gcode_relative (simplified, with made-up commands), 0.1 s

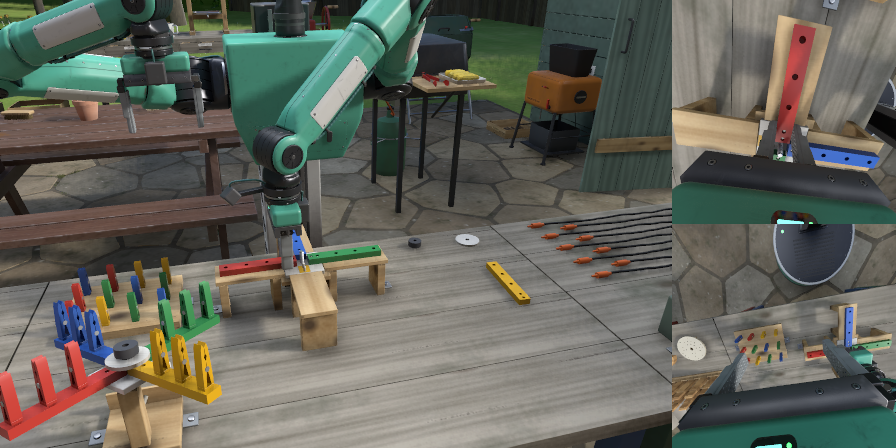R 383 -291 321, 0 1 -100, 0 100 1, 110. L 537 -106 92, 0 -1 -100, -100 0 0, 21. Base. Camera 1353 -202 566, -87 21 -44, 24 97 -1

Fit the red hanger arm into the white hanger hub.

T2 G91 G1 X0.1 Y0.2 Z0.3 A0.0 B0.0 C0.0 S36.4
